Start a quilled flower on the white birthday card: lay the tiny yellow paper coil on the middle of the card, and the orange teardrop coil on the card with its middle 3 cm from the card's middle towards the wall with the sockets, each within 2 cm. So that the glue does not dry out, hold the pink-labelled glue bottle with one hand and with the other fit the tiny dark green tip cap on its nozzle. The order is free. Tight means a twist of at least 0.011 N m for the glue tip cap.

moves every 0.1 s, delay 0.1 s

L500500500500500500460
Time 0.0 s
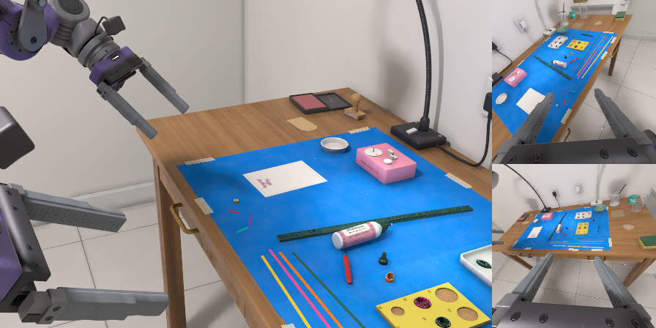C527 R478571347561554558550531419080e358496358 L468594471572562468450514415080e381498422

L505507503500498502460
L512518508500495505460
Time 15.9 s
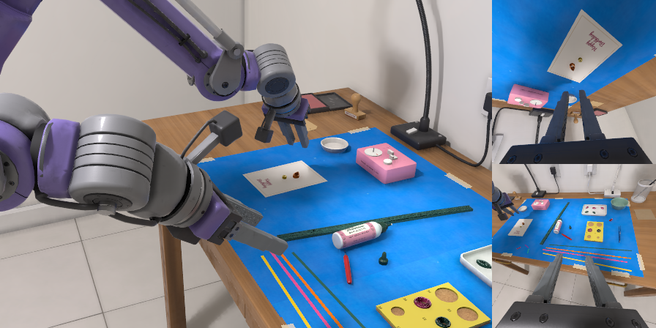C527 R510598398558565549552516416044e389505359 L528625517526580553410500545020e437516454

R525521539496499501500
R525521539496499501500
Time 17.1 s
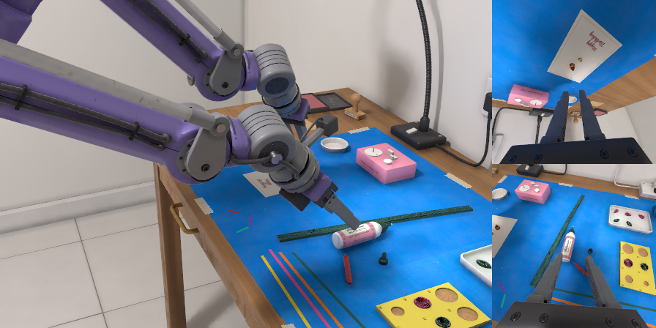C527 R542626449554575537555502416044e422543387 L528625517526580553410500545020e437516454

R509508516
hold
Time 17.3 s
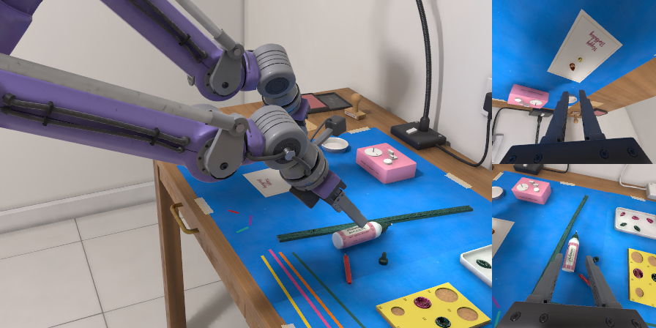C527 R546629455555576536556500417044e424549390 L528626517526580553410500545020e437516454

hold
hold
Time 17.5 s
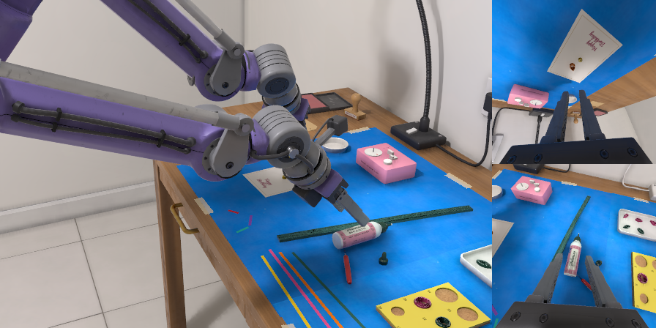C527 R546629455555576536556500417044e424549390 L528625517526580553410500545020e437516454

R504509502
R508518504
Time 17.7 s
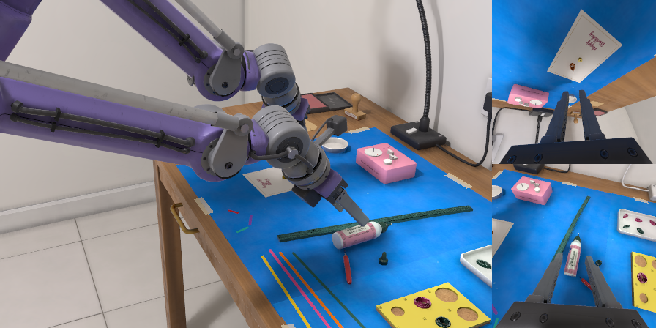C527 R546629455555575536556500417044e424550390 L528625517526580553410500545020e437516454

R508521504
R506520503
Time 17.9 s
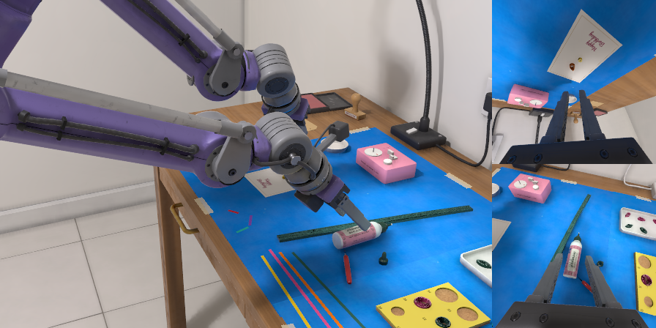C527 R548634456555575536555500417044e426555391 L528625517526580553410500545020e437516454

R503518502
R501514501
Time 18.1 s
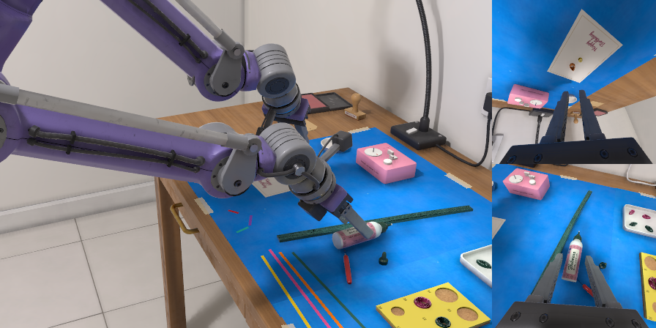C527 R549639457555575536555500417044e427559392 L528625517526580553410500545020e437516454

R500508500
hold
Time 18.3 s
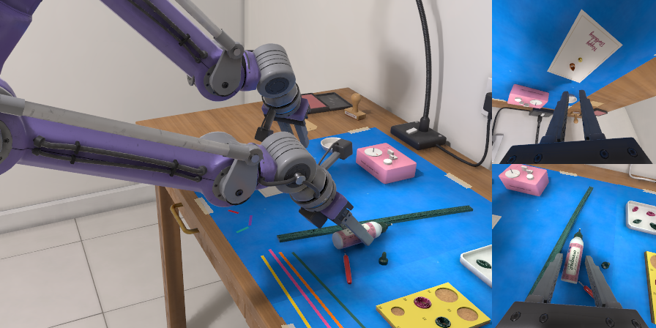C527 R549641457555575536555500417044e427560392 L528625517526580553410500545020e437516454

hold
hold
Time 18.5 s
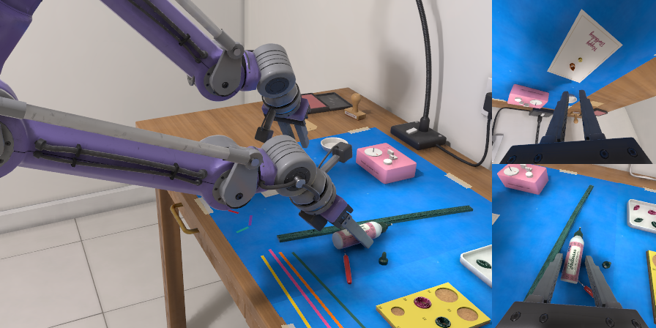C527 R549641457555575536555500417044e427560392 L528625517526580553410500545020e437516454

R500500500500500500482 L500500500500500500504
hold
hold
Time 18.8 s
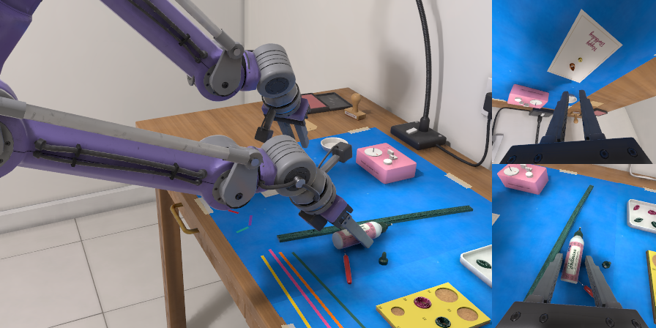C527 R549641457555575536555500417033e427560392 L528625517526580553410500545020e437516454

hold
R500494500
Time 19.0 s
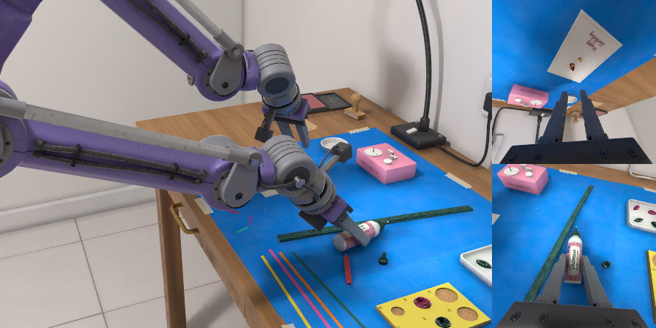C527 R549641457555575536555500417029e427560392 L528625517526580553410500545024e437516454

R500484500500500500495
R500475501501499498500
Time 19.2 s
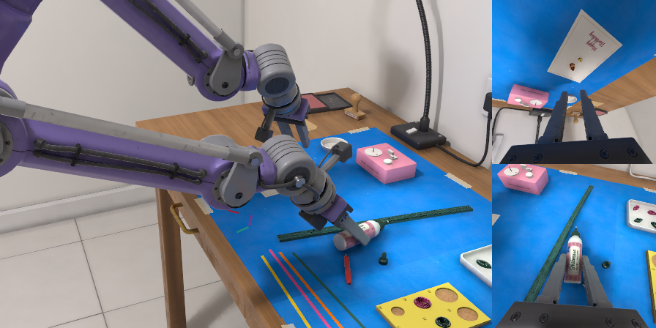C527 R549639457555575536555500417029e426558392 L528625517526580553410500545024e436516454

R501469501504498492500
R500469497506497487500 L502501494497496498500
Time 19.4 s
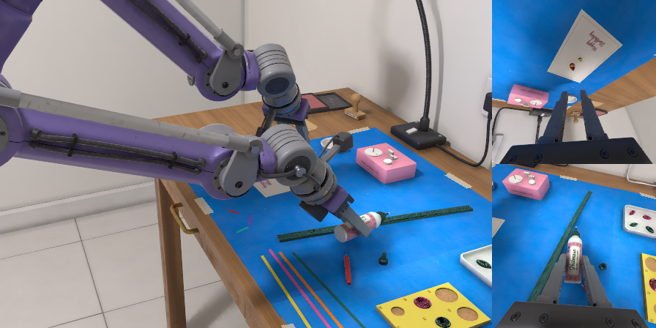C527 R549633457557573538556499417029e425553391 L528625517526580553410500545024e437516454

R498474490507496485500 L507502482492489495500
R494480481508495484500 L513504469488482493500
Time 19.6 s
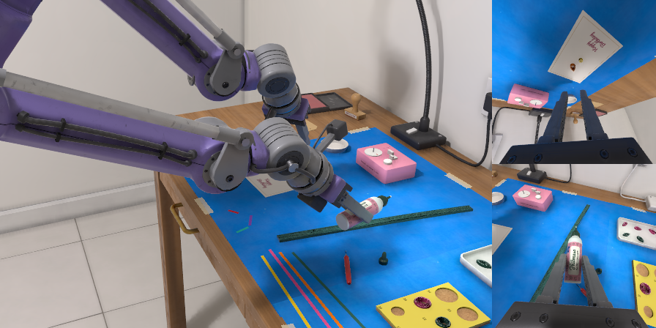C527 R549627456563565543558497419029e423546388 L528626515526582552409503540024e437516454

R490485471508495484500 L517505459485476491500
R488488465508495484500 L518505453483473491500
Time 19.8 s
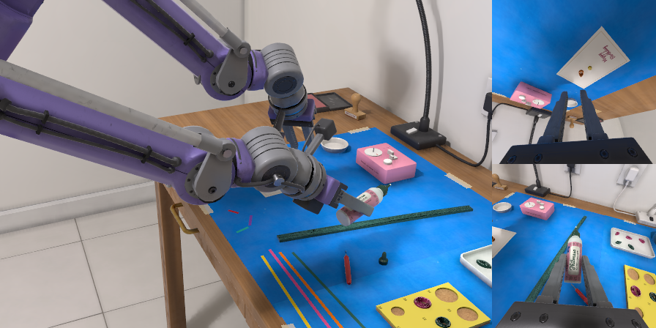C527 R547622449570551550561494421029e422540383 L533627505522586546403515519024e439517452

R488489465508495484500 L518505452483471492500
R488490466508495484500 L519505453483470493500
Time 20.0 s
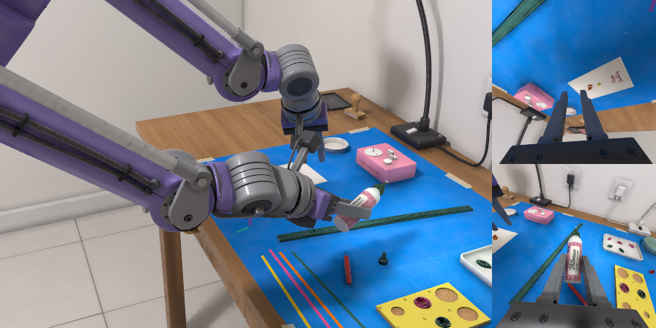C527 R544620443573542554563492422029e421538378 L536628497520589540402521502024e441519450

R488491467508495484500 L519505453484470493500
R487491467508495484500 L519505453485469495500
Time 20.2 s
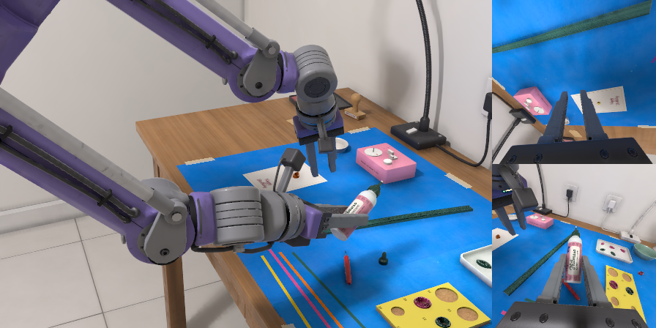C527 R542618436575530559564489424029e422537374 L540629487516593533406524477024e444522448

R487490466507495484500 L518505452485468496500
R487490466507495484500 L518505452485468497500
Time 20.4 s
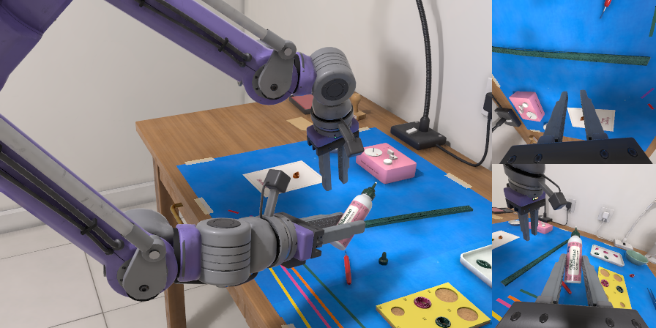C527 R539616428576517563565485425029e424539370 L544630476512596526415523452024e447525446

R486490466508495483500 L519505453486468498500
R487490469508495484500 L519505453487468500500
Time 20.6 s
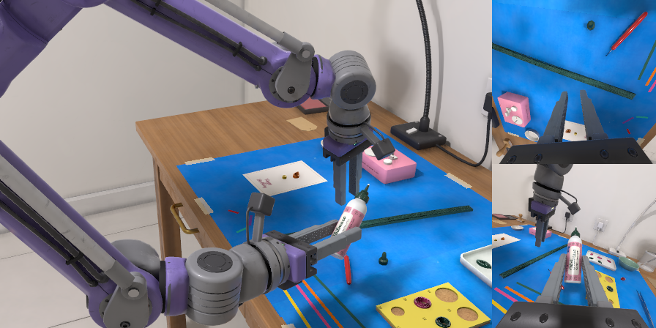C527 R536614420575505566566481427029e425541366 L548631465508598518430519431024e450529444

R490491474506496487500 L519505453488468501500
R493494483504498492500 L517504457490471502500
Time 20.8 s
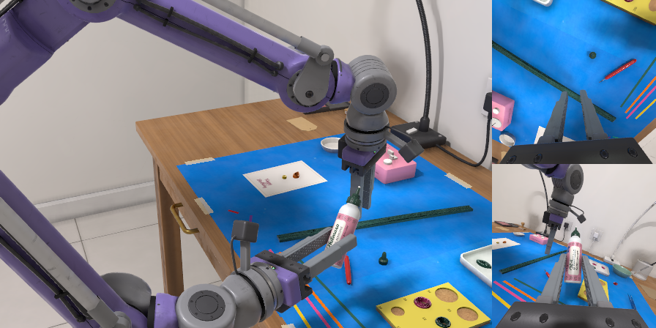C527 R533612414573492568566478428029e427544362 L552632455504599510449511415024e454534442

L513503465491476502500
L509502477494484501500
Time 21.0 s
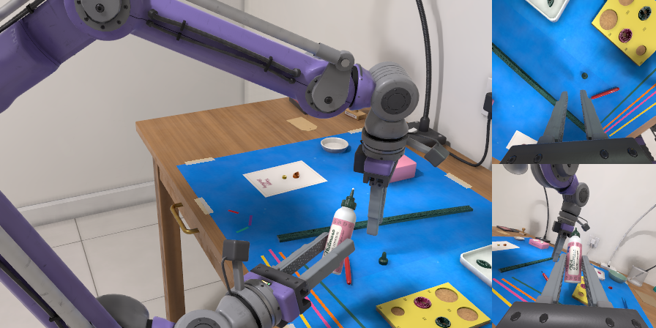C527 R532611411571487569565476428029e428545361 L556633446501600504468504405024e457539441

L504501490497493501500
R500500500
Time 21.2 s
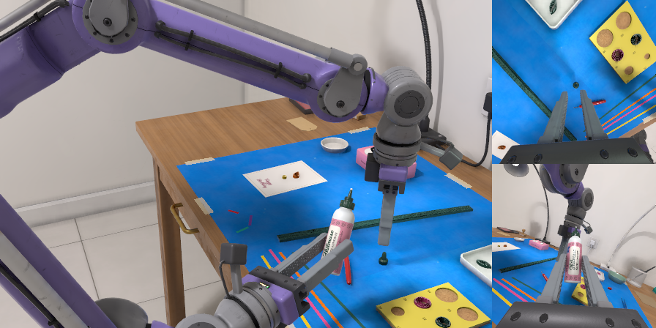C527 R532611411571487569565476428029e428545362 L557633442500600500477500403024e458541441

hold
hold
